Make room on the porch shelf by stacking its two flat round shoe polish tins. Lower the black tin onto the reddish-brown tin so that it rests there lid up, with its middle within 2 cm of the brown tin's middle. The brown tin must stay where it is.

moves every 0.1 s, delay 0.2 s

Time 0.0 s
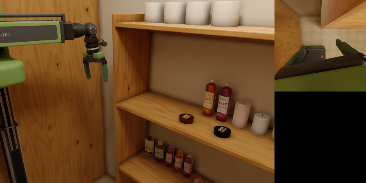C521 R447589535508600505587495450110e422522516

hold
R500502500
R500509500e500509500
R500518500e500518500
R500527500e501525500
R500534500e501529501
R500536500e502530501
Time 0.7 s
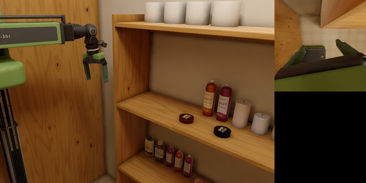C521 R447592535508600505587495450110e422527516

R500537500e501530501
R501536500e501530500
R501534499e500530500
R500528499e499528499
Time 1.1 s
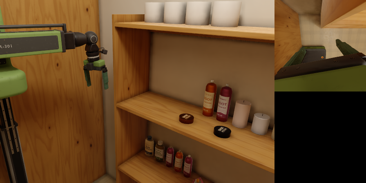C521 R447602535508600505587496450110e422537516

hold
hold
R500502500
hold
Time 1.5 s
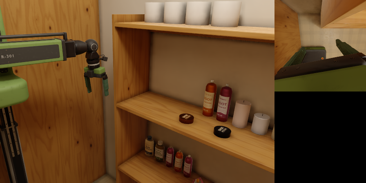C521 R447610535508600505587495450110e422544516

hold
R500500495499494500500
R499500490499489500500
R500500485498482500500
R501500482498478499500
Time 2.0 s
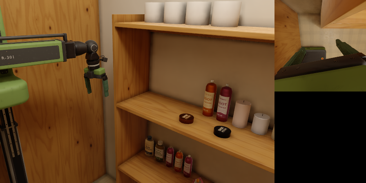C521 R447611534508600505588495453110e422544515

R503500481498476499500
R506500480498475498500
R509500480498475498500
R512500481498475497500
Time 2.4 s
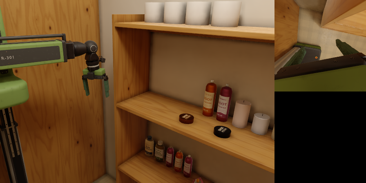C521 R447611528508600505597494475110e422544510

R515499481499475496500
R518499481499475496500
R522499481499476495500
R525499482498476494500
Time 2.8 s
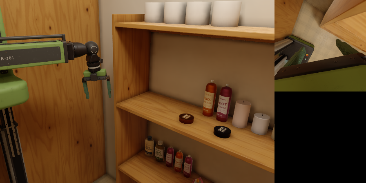C521 R451610522510599506599490504110e424544504

R529498482498476493500
R532498481498476492500
R536497480498476491500
R539496480498477490500
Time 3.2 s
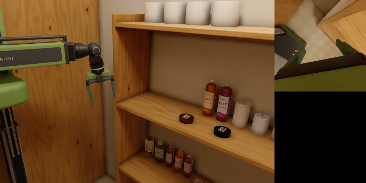C521 R459610516514599507594484531110e429544498

R544495479498477489500
R547495479497478488500
R551494478496478487500
R554492477495479487500
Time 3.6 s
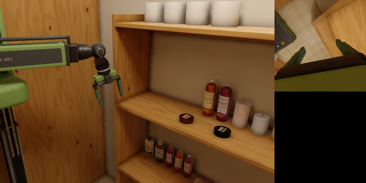C521 R472609509522597510580476554110e436544491

R557490475495480486500
R560489474494481485500
R563488472493482484500
R565486471492482483500
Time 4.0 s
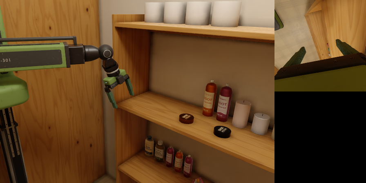C521 R490606502533593512561469573110e445544484

R567485470492484482500
R567483469491485482500
R568482469491487482500
R567480469490488482500
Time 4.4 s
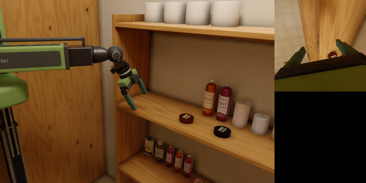C521 R511602492547587513539466586110e456544476

R567478469490489483500
R566477469490490483500
R566476469489491483500
R566475469489492482500
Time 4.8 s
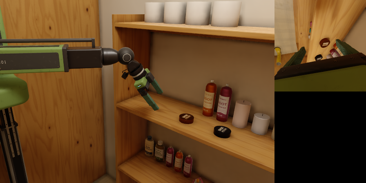C521 R532596482561578511520471594110e469544469

R566474470489493482500
R566473470489494483500
R566471471490495483500
R565470471490495483500
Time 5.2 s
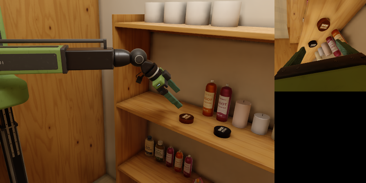C521 R554589472574567509506480598110e481544462

R564469473490496483500
R562469475490497483500
R555471480491498485500
R545476485493498488500
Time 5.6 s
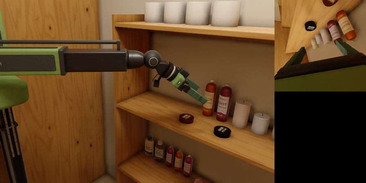C521 R575580463584554506498492600110e495544456

R529483491496499492500
hold
hold
hold
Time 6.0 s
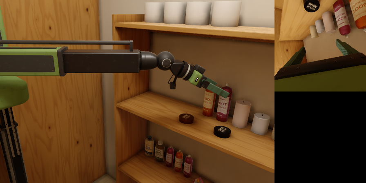C521 R588573458590544504495500600110e503544453

hold
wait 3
R500503500
R500509500e500509500
R500516500e500517500
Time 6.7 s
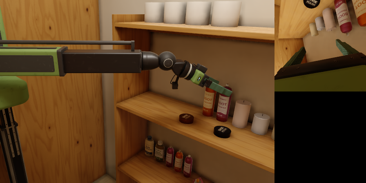C521 R589573457590543504495500600110e503544454

R500524500e501522500
R500531500e502527500
R500536500e503529500
R500535500e502530500
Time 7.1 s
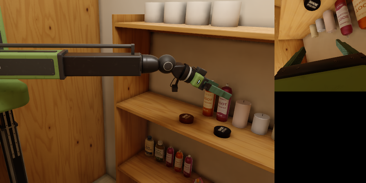C521 R589578457590543504495500600110e504550454

R500534500e501530500
R500532499e501530500
R500533499e501530500
R500532499e500530500
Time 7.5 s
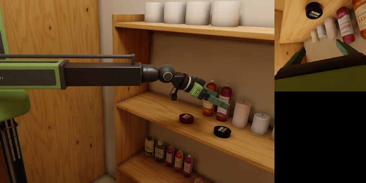C521 R589589458590544504495500600110e504560454

R500532500e501530501
R500532500e500530501
R500532500e501530501
R500533500e501530501
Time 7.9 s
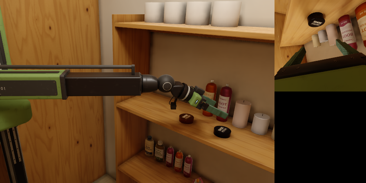C521 R589599457590544504495500600110e504570454

R500532500e501530500
R500529500e499530500
R500522500e498527500
R500514500e499518500
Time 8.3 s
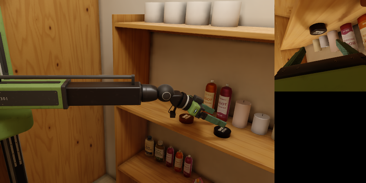C521 R589609457590544504495500600110e504580454

hold
hold
hold
R501501500
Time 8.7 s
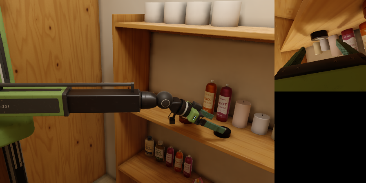C521 R589613457590543504495500600110e503585454

R505503500500500501500
R510507501499500503500
R516512501499500506500
R520517502499500508500
R520519502500500509500
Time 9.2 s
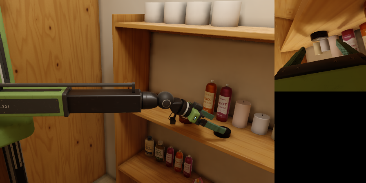C521 R591615458589545504495500600110e507585454

R517519502500500509500
R512516501500500508500
R507513500499500506500
R503508500499500504500
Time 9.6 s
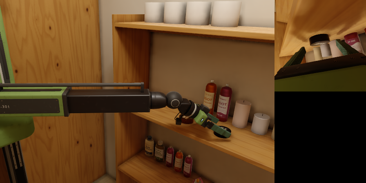C521 R597620458585553504495500600110e516585454

hold
hold
hold
R501500500500500500460
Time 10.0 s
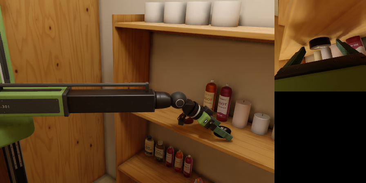C521 R598623458582557503495501600110e518585455

R500500500500500500460
R500500500500500500460
R500500500500500500466
hold
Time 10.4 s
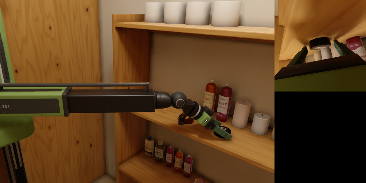C521 R598623458582557503495501600081e518585455

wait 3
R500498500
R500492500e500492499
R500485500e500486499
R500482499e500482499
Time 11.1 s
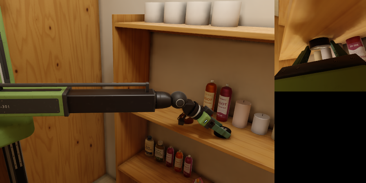C521 R598623458582557503495501600072e518584455

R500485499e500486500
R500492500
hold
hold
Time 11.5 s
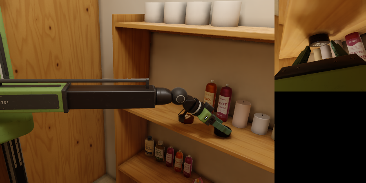C521 R598618458582557503495501600073e518579455

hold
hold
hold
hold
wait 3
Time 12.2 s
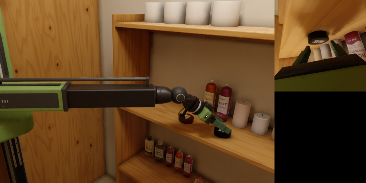C521 R598617458582557503495501600073e518579455

R500500499500500500540
R500500499500500500540
R500500500500500500540
R500500500500500500534
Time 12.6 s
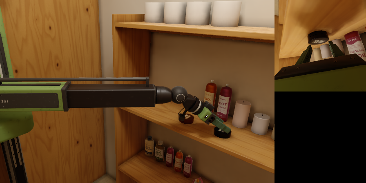C521 R598617458582557503495501600069e518579455

hold
hold
R500502500
R500508500500500504500
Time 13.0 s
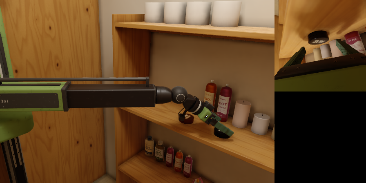C521 R598617458582557503495501600110e518579455

R500514500500500507500
R499515500500500509500
R499514500500500508500
hold
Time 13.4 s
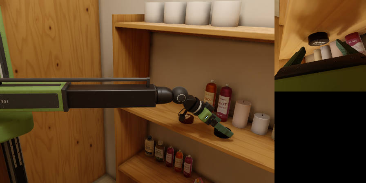C521 R598620458579561503495500600110e520579455

hold
hold
hold
R500501500501500500460
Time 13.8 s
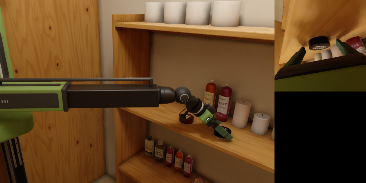C521 R598623458576565503495500600110e522579455

R500500500501500500460
R500500499500500500460
R500500499500500500471
hold
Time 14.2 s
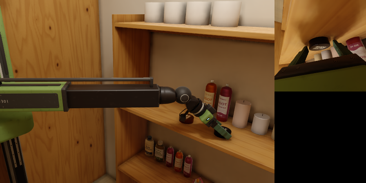C521 R598623458576565504495499600075e522579455

R500500500
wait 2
R500499500
R500495500e500495501
R500488500e500488501
R500483500e500482501
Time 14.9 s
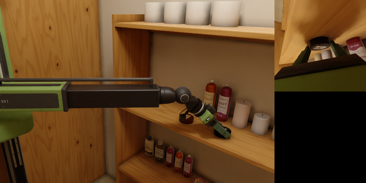C521 R598623458576565504495500600072e522579455

R500483500e500483500
hold
hold
hold
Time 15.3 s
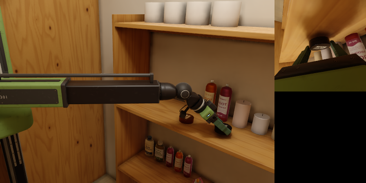C521 R598618458576565504495500600072e522574455

hold
R491497508500499499500
R481495518500498497500
R468492530500496495500
R459490539500495495500
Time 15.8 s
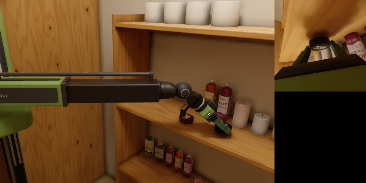C521 R597617459576565504495499600072e520574456

R454491544500494495500
R452493546500494496500
R451496547501494498500
R452499545500494499500
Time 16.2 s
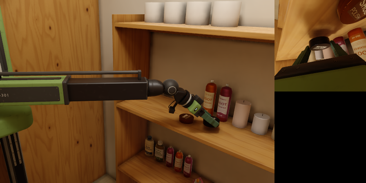C521 R584614472579560508490500599072e504574465

R457503540500494502500
R466507531499495504500
R478510520499497505500
R488510510499499506500
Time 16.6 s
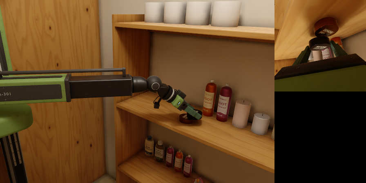C521 R569614486579560513483500599072e491574474

R495508504
R498506501500500503500
R500503500500500502500
hold
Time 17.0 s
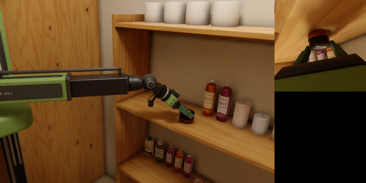C521 R565617490575564514482500598072e490574476

hold
R500501500500500500538
hold
hold
